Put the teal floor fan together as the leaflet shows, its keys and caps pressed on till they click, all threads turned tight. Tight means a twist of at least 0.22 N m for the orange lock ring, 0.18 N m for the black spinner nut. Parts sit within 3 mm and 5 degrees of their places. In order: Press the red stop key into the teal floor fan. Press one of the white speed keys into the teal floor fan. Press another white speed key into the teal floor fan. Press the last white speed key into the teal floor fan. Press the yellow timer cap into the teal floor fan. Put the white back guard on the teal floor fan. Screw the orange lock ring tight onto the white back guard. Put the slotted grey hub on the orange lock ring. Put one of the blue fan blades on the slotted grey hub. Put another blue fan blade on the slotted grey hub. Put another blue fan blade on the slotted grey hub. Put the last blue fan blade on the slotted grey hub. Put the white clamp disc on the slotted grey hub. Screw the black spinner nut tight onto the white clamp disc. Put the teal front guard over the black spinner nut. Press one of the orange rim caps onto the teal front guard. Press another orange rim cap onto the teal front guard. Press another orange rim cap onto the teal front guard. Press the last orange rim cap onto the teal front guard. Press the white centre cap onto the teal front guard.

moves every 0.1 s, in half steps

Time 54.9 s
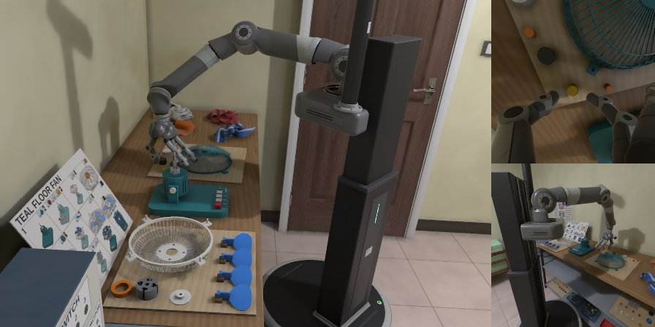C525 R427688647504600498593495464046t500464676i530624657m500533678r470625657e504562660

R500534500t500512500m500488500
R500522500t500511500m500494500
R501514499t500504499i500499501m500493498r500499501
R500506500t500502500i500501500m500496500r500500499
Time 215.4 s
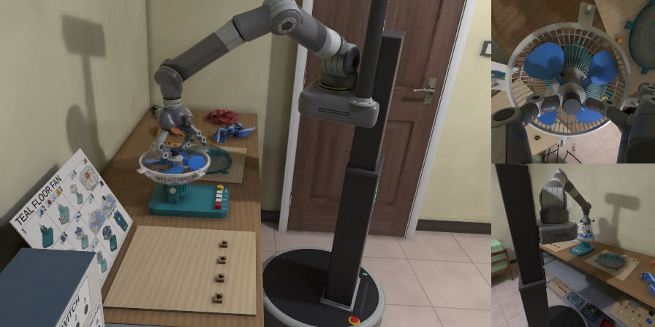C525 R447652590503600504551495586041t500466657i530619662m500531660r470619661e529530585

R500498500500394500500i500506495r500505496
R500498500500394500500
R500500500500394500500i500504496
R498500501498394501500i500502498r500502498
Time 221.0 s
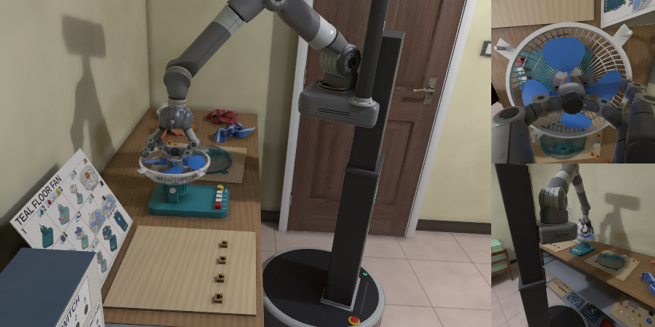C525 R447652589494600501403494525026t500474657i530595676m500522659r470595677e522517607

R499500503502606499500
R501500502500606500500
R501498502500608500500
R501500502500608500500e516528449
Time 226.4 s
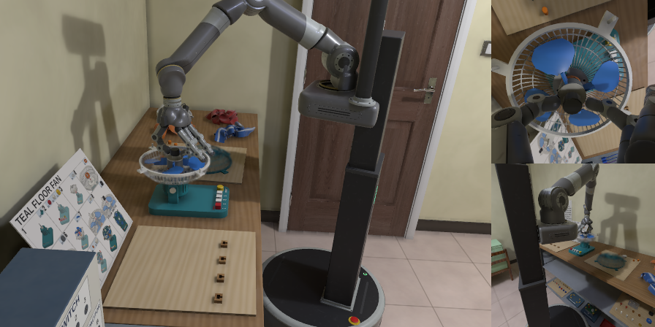C525 R448652589505600498596494471041t500467657i530625657m500531660r470625657e508525638

R500500500500414500500
R498500501500434500500
R501500502500460500500
R502500499500486500500
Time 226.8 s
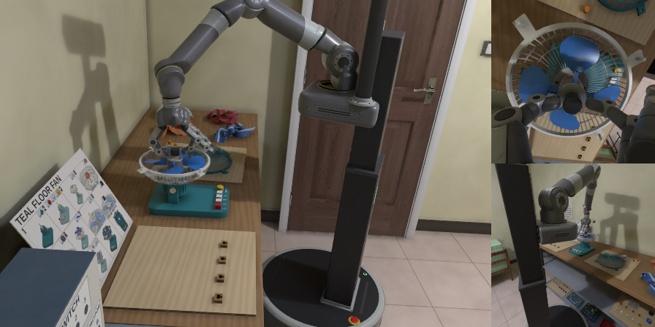C525 R448653589506600501597494523041t500467657i530625657m500531660r470625657e507527640

R500500500
hold
Rt500502501m500498500
Rt500511501m500490500
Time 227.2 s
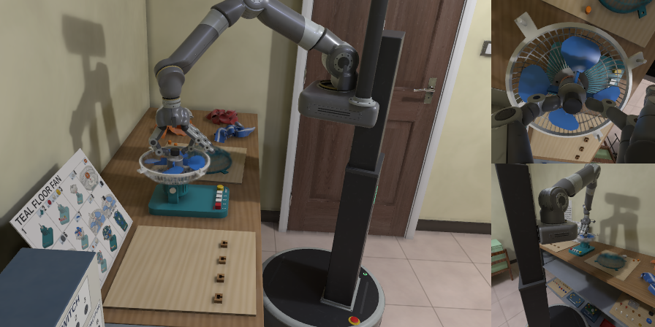C525 R448653589506600501597494524038t500468658i530625657m500530660r470625657e506527640

Rt500512500m500488500
Rt500502499i500499501m500497499
Rt500501498i500495505m500497497r500497503
Rt500503497i500493506m500493495r500493506
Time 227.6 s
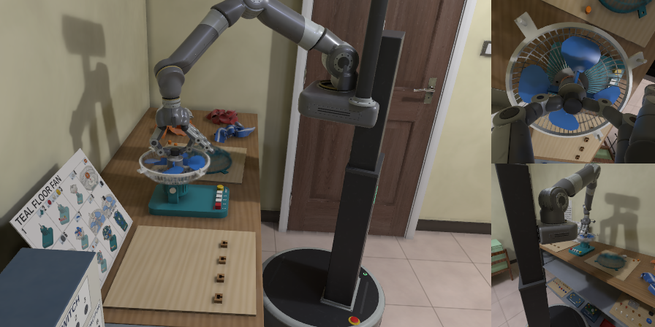C525 R448653589506600501597494523027t500473658i530622659m500523659r470623659e506527640

Rt500505497i500493506m500492496r500491508
R501498502500518500500t500508497i500492506m500490496r500492506
R503498501500544500500i500492506r500492506
R502498499500570500500i500492506r500494504
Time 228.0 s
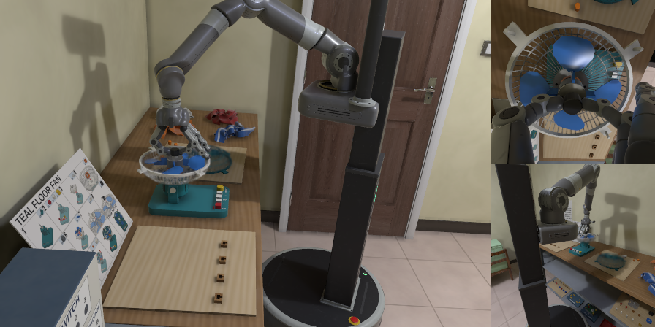C525 R448653589506600500600494501025t500474658i530612667m500522659r470609669e507526640

R502498499500590500500i500492505r500498501
R502498499500600500500i500494504
R502498499500604500500r500503498
R502498499499604498500i500496502
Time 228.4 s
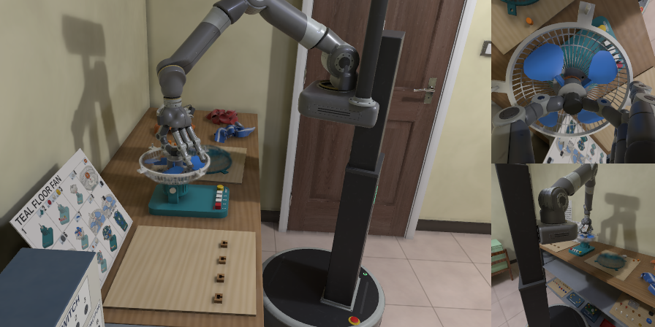C525 R448653589504600496572494431025t500474658i530606671m500522659r470604673e509523637

R501498497499602498500
R499498498500602500500
R499498498500604500500t500507497i500496502m500490496r500503498
R499498498500606500500e521480459
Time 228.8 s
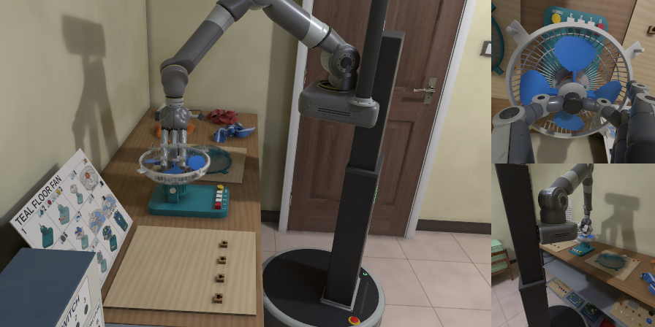C525 R447653589500600494499494400025t500474657i530601674m500522659r470605672e512520631

R499498498500606500500
R499498498500606500500i500497501
R500498500500608500500
R498498501500608500500i500497501
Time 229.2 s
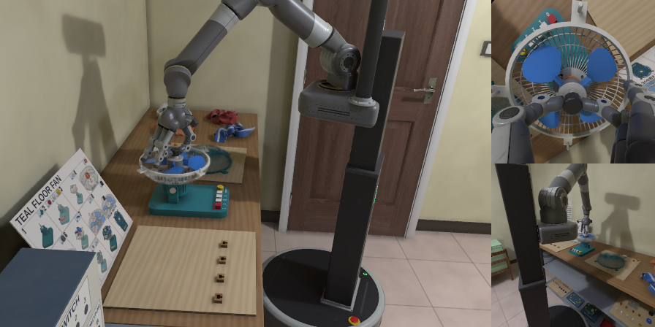C525 R447653589496600496425494434025t500474658i530597675m500522659r470605672e516517621

R498498501500606500500i500497501
R498498501500606500500
R498498501500606500500
R498498501502606499500
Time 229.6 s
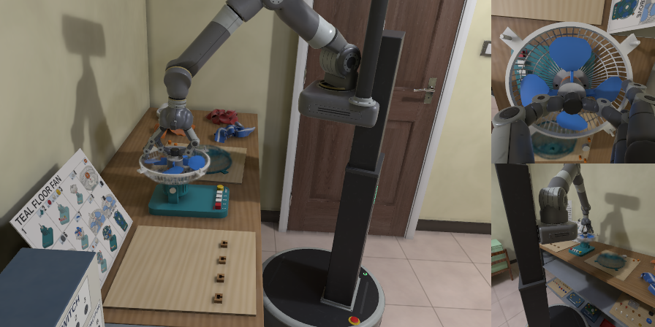C525 R447653589494600499400494500025t500474658i530595676m500522659r470605672e521517610

R499498503502606499500
R499498503500606500500e522518443
R499498503500606500500
R501498502502606499500
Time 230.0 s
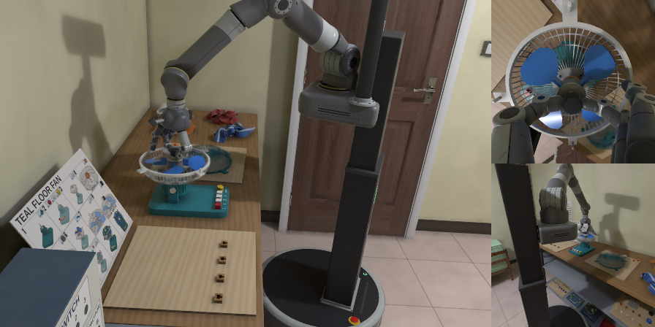C525 R447653589497600504441495581025t500474658i530595676m500522659r470605672e525521598

R501500502502608499500
R501500502500606500500
R502498504500606500500
R502498504500606500500
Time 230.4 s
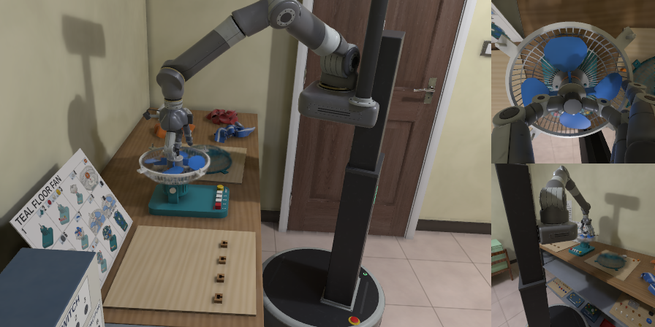C525 R447653589501600505510495599025t500474658i530595676m500522660r470605672e528527589

R503500501502606499500
R503500501502606499500
R503500501500606500500
R503500501500606500500
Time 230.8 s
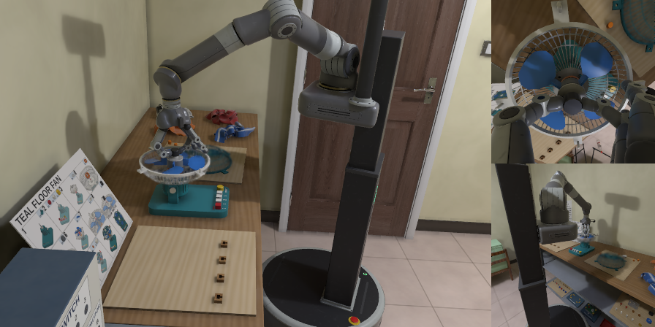C525 R448653589505600503586494551025t500474658i530595676m500522660r470605672e529534582

R503498501500606500500
R503498501500598500500
R502500499500576500500
R502498499500548500500
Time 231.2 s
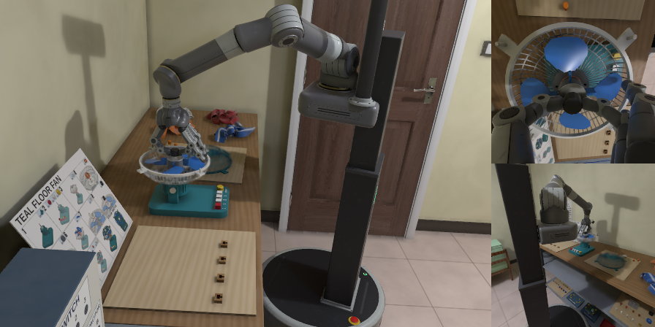C525 R448653589506600499599494487025t500474658i530595676m500522660r470605672e531539578

R503498501500520500500
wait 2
Rt500504498m500495498r500501499
R503496501t500501500m500499500r500501500
Rt500499500m500501500r500501500
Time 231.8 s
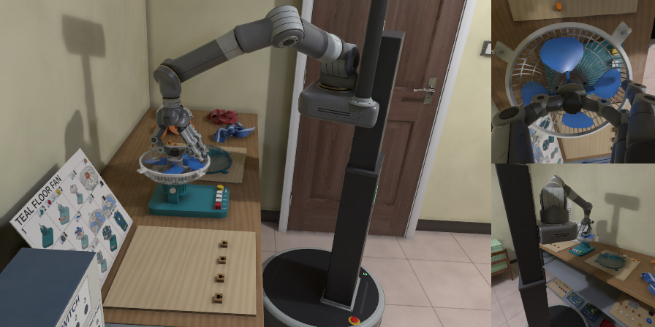C525 R448653589506600499598494482026t500473658i530595676m500522660r470604673e532540577

R500496500500496500500t500498500m500503500
R500500500500474500500t500497499m500504499
R501502502500448500500t500493501i500507497m500507500r500504497
R501502502500420500500t500494500i500518490m500506500r500508495
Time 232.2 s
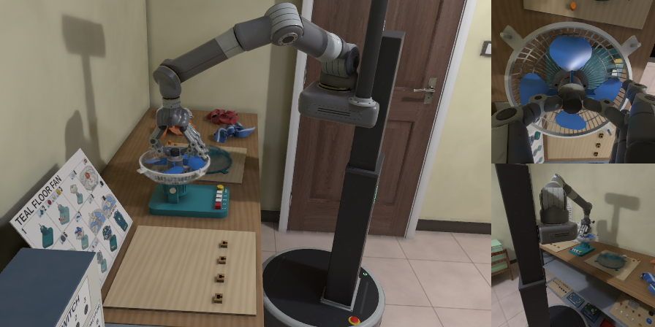C525 R448653589506600501599494510037t500468658i530599675m500528660r470605672e531538579

R499500503500400500500t500497500i500520488r500514490
R499498503500394500500i500518488r500512491
R501498502500394500500i500513491r500507495e496474520
R500500500498394501500i500509493r500507494
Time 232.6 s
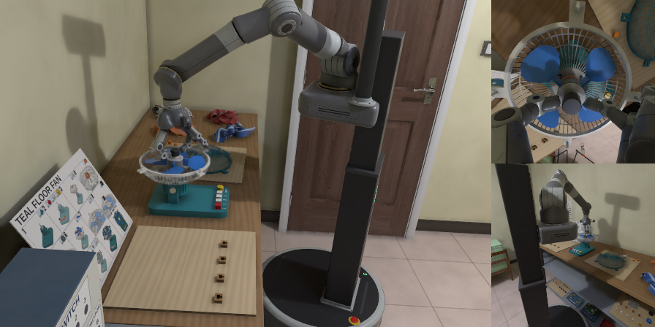C525 R448653590504600505560494580041t500466658i530621660m500531660r470617663e529532584

R498500501498394501500i500505496r500508493
R496498502501394502500
R498498501501394502500i500501499
R502498499500394500500
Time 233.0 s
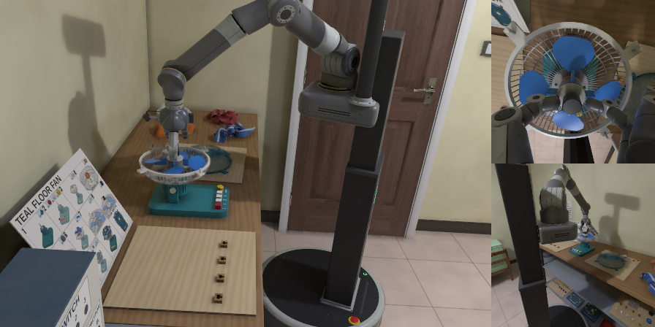C525 R447653590499600506481494598041t500466658i530624658m500531660r470624657e527526591

R500500500500394500500
R498500501500394500500i500503497
R500498500500394500500
R499498498500396500500
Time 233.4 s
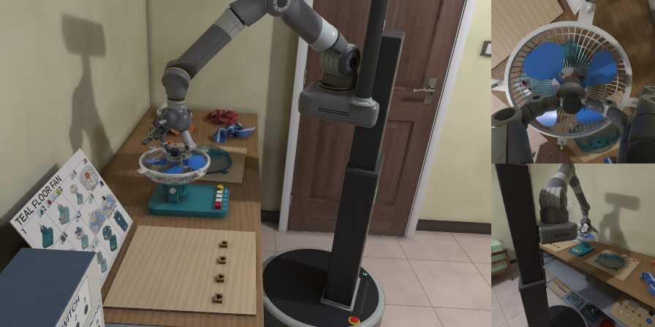C525 R447653589495600503414494551041t500466658i530622659m500531660r470625657e524520600

R499500498500396500500
R500500500499394498500
R500498500499394498500
R502500499498394501500
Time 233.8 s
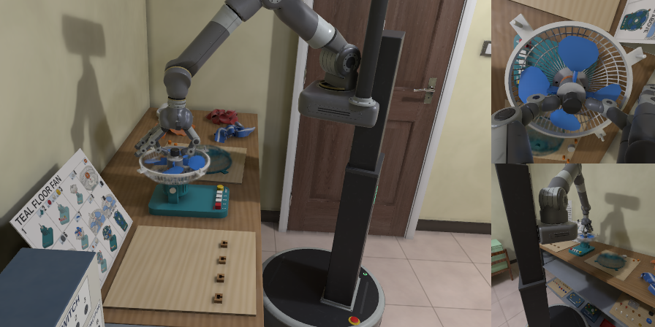C525 R447653589494600498404494471041t500466658i530622659m500531660r470625657e520517612

R502500499498394501500
R502498499500394500500
R500500500500394500500e482506542
R501500502500396500500
